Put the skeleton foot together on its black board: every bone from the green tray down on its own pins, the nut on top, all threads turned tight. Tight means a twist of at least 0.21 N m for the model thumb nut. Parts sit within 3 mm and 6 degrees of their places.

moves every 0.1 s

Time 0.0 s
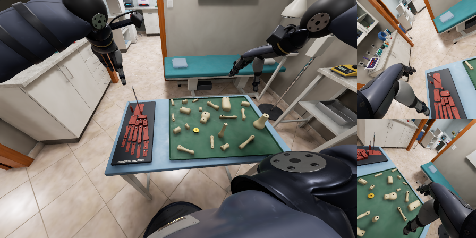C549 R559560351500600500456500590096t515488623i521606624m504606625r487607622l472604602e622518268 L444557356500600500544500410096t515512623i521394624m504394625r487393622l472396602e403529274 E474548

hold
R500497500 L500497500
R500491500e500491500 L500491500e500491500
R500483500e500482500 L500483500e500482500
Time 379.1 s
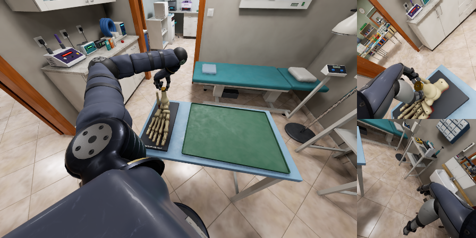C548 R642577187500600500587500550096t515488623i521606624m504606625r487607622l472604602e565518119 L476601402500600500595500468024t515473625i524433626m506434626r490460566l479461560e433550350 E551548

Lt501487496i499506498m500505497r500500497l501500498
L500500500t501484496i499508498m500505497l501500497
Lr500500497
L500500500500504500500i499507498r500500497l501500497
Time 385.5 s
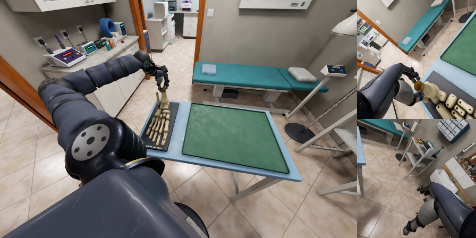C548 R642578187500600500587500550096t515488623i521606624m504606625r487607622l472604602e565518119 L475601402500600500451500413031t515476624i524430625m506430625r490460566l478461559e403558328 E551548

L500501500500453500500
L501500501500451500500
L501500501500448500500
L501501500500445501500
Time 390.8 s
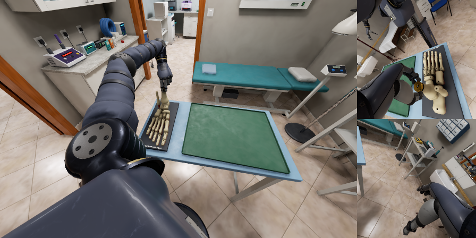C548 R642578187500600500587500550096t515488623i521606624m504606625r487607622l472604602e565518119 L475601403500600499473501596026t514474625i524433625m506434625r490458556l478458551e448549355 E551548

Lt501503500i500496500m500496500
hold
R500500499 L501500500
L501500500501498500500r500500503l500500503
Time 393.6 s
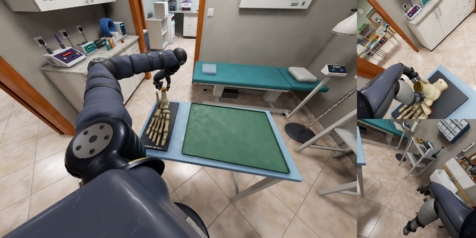C548 R642578187500600500587500550096t515488623i521606624m504606625r487607622l472604602e565518118 L476601402500600500595500467032t515477625i524430626m506431625r490460566l479461559e432551350 E551548

hold
hold
R500500500 L500500500t500494500i500506500m500505500
hold
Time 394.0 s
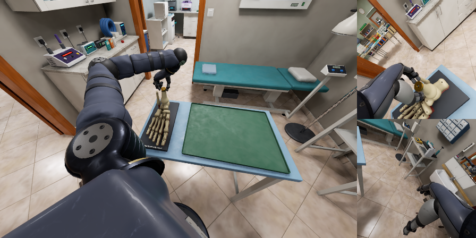C548 R642577187500600500587500550096t515488623i521606624m504606625r487607622l472604602e565518119 L476601402500600500594500467027t515475625i524433626m506433625r490460566l479461559e433551350 E551548

Lt500494500i500506500m500505500
Lt500500499m500505500
L499500500t501493498i499504499m500502499
Lt501486497i499506498m500505498r500500497l501499498
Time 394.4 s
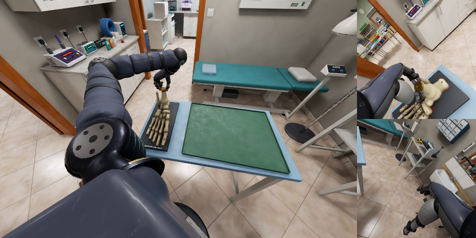C548 R642577187500600500587500550096t515488623i521606624m504606625r487607622l472604602e565518119 L476601402500600500594500467024t515474625i524435626m506436626r490460566l479461559e433551350 E551548

Lt502479494i499508497m500506496
Ll501499497
Li499509497m500508497r500500497
Lt502482495l500500498
L499499500500508500500r500500497l500500498
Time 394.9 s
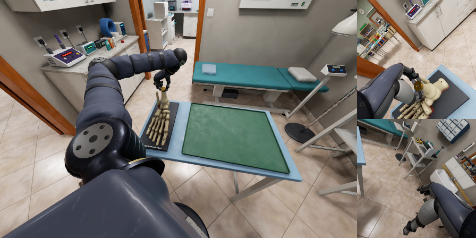C548 R642578187500600500587500550096t515488623i521606624m504606625r487607622l472604602e565518119 L476601402500600500594500467022t515472624i524436625m506436625r490459561l479460556e432551350 E551548

L499500500500529500500
L499500500500547499500r500500497l500500498
L498500500500554499500
L499500500500555500500i498509498r499499497l500499498
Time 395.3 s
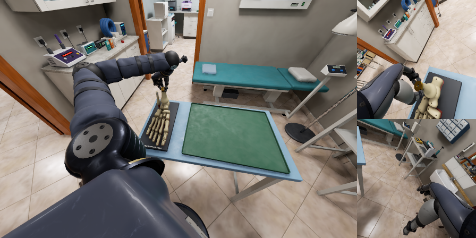C548 R642577187500600500587500550096t515488623i521606624m504606625r487607622l472604602e565518119 L475601402500600499561499421022t516472624i525435625m506436625r491460559l479460554e420553343 E551548

R500500500 L500500500501556500500
L501500500501555499500e466508468
L501500500500552499500t500481494r500499499l500499499
L501500500500549499500
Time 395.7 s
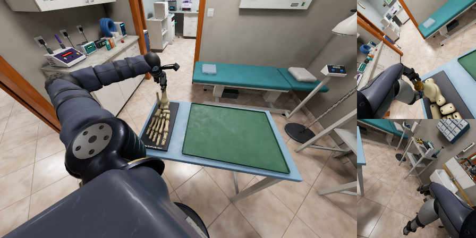C548 R642577187500600500587500550096t515488623i521606624m504606625r487607622l472604602e565518119 L475601402499600500485500401022t516472624i524435626m506436625r490459557l478459552e406556331 E551548

L500500500500546499500
L500500500500544499500t500482495i498511497r500498499l500500499
L501500500500543500500
L501500499500543500500
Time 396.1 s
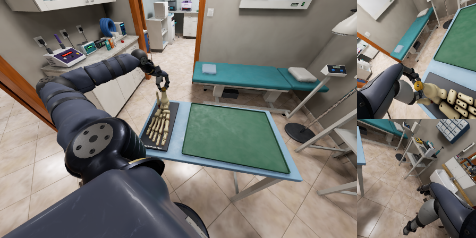C548 R642577187500600500587500550096t515488623i521606624m504606625r487607622l472604602e565518118 L475601403500600500428499431022t515472624i524435626m506436625r490457556l478458551e404556328 E551548

L499500499500543500500
L499500499500546500500
R500500500 L499500499500550500500
L499500500500553500500
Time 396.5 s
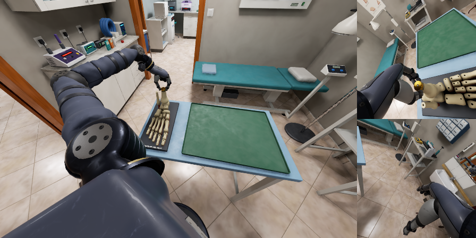C548 R642577187500600500587500550096t515488623i521606624m504606625r487607622l472604602e565518118 L475601403500600500400500492022t515471624i523435626m506435625r490456556l478458551e411555336 E551548

L499500500500555500500
L500500499500556500500
L500500499500556500500e556491530
L499500499500555501500
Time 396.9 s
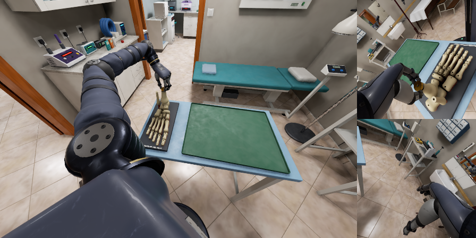C548 R642578187500600500587500550096t515488623i521606624m504606625r487607622l472604602e565517118 L475601403501600500419500559022t514472624i523435626m506435625r490456556l478458551e432551350 E551548

L499500499500554501500e554493520
L499500499500539501500
L499499500500518501500
Lt502483495i499509497m500507497
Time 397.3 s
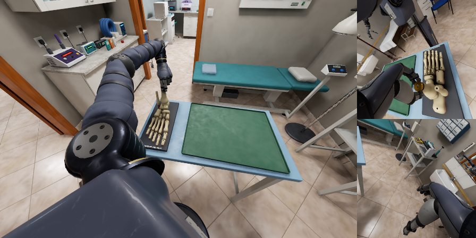C548 R642578187500600500587500550096t515488623i521606624m504606625r487607622l472604602e564518118 L475601403501600500472500596021t514472625i523435626m506436625r490456556l478458551e446549355 E551548

Lt501487497i500508498m500505498
R499499499 L499500500i499507498
Lt501494499i499503499m500503499
R500500500 Lt501500500i499500500m500501500
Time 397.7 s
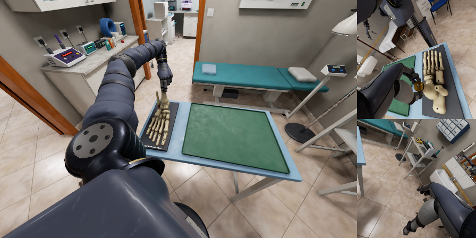C548 R642578187500600500587500550096t515488623i521606624m504606625r487607622l472604602e564518119 L476601403500600500473500596023t514473625i524435626m506435625r490456556l478458551e447550355 E551548

Lt500501500i500498500m500499500
L499500500t500503500i500497500m500497500
Lt500503500i500496500m500496500
Lt500503500m500496500
R499500499 Lm500498500r500501501l500500501
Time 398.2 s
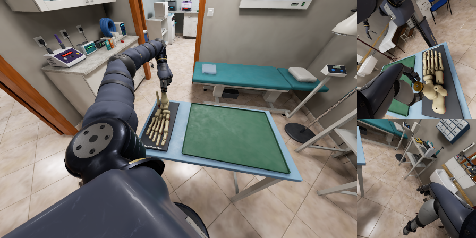C548 R642578187500600500587500550096t515488623i521606624m504606625r487607622l472604602e565518119 L475601403500600500472500596030t514476625i524431626m506432625r490456556l478458551e447550355 E551548

Lt501501500r500502504l501501504
Ll500501503
L501499500500499500500t501499500r500502506l501502505
L500500500500484500500r500501504l500500503
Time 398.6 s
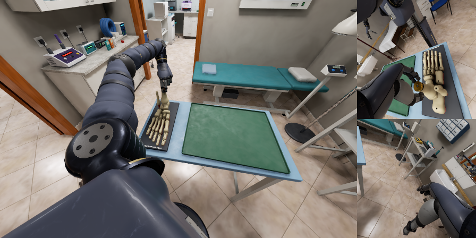C548 R642578187500600500587500550096t515488623i521606624m504606625r487607622l472604602e565518119 L475601403500600500472500596032t515477625i524430626m506430625r490458559l478459554e447550355 E551548

L500500500500462500500r500500504l500500503e466501489
L498500499500448500500r500500503l500500502
L498500499500445499500
L498499499500444499500r500500502l501500501
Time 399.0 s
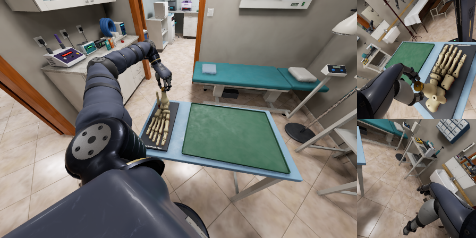C548 R642577187500600500587500550096t515488623i521606624m504606625r487607622l472604602e565518118 L476602403499600500419499558031t515476625i524430626m506430625r490459565l478460558e429551348 E551548

L500499499500444500500r500500502l501500501
L501499499501445499500
L500499500501446499500e462513466
L499499499501449499500l500501501
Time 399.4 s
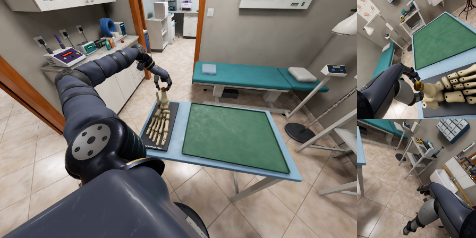C548 R642577187500600500587500550096t515488623i521606624m504606625r487607622l472604602e565518118 L475601403499600500400499491031t515476625i524430626m506430625r490459566l479460559e410556335 E551548

R500500501 L500499499501452499500
R501500501 L500500499501455499500
L501500500500457500500e493502491
L501500500500457500500
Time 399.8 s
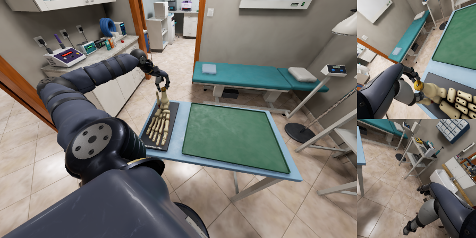C548 R642577187500600500587500550096t515488623i521606624m504606625r487607622l472604602e565518119 L475601402499600500435499424031t515476625i524430626m506430625r490459566l479461560e403557328 E551548

L501499500500456500500
L500500500500454500500
L501500500500451500500
L501501500500448500500
